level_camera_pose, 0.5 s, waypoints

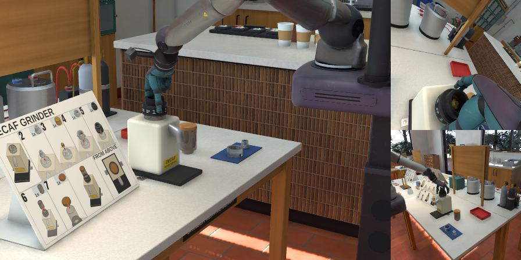R -116 464 1726, 0 100 1, -31 -1 95, 84, tips 15 -3 125, 23 96 126, 6 96 126, -10 42 58, -22 41 52. Base. Camera 675, 0 30 95, 100 -1 0
R471616682500600501469499595084t500500500i500500500m500500500r500500500l500500500 B500500500

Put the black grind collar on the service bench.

R471616682500600501486499599088t500498500i500502500m500502500r500498507l501498506
